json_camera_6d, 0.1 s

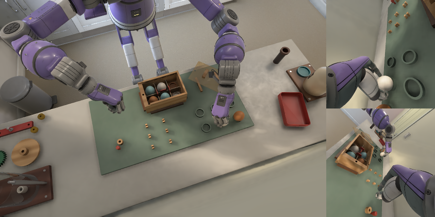R -180 7 719, 3 66 75, 100 3 -6, 0, tips 15 36 124, 16 57 126, 6 44 74, -10 40 66. L 259 47 800, 43 57 70, 54 -79 31, 29, tips 15 -16 124, 15 -77 126, 6 -43 74, -10 -40 66. Base. Camera 825, -4 -39 -92
{"right": {"position": [-0.180, 0.007, 0.719], "rotation": [0.058, -0.754, 0.655, 0.998, 0.026, -0.059], "gripper": 0.000, "thumb": [0.015, 0.036, 0.124], "index": [0.016, 0.057, 0.126], "middle": [0.006, 0.044, 0.074], "ring": [-0.010, 0.040, 0.066]}, "left": {"position": [0.259, 0.047, 0.800], "rotation": [-0.723, -0.241, 0.648, 0.537, -0.785, 0.307], "gripper": 0.029, "thumb": [0.015, -0.016, 0.124], "index": [0.015, -0.077, 0.126], "middle": [0.006, -0.043, 0.074], "ring": [-0.010, -0.040, 0.066]}, "base": [0.000, 0.000, 0.000]}

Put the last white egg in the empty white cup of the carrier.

{"right": {"position": [-0.180, 0.008, 0.719], "rotation": [0.058, -0.754, 0.655, 0.998, 0.026, -0.059], "gripper": 0.000, "thumb": [0.015, 0.037, 0.124], "index": [0.016, 0.056, 0.126], "middle": [0.006, 0.044, 0.074], "ring": [-0.010, 0.040, 0.066]}, "left": {"position": [0.258, 0.046, 0.800], "rotation": [-0.723, -0.241, 0.648, 0.537, -0.785, 0.308], "gripper": 0.021, "thumb": [0.015, -0.022, 0.124], "index": [0.015, -0.071, 0.126], "middle": [0.006, -0.043, 0.073], "ring": [-0.010, -0.040, 0.066]}, "base": [0.000, 0.000, 0.000]}
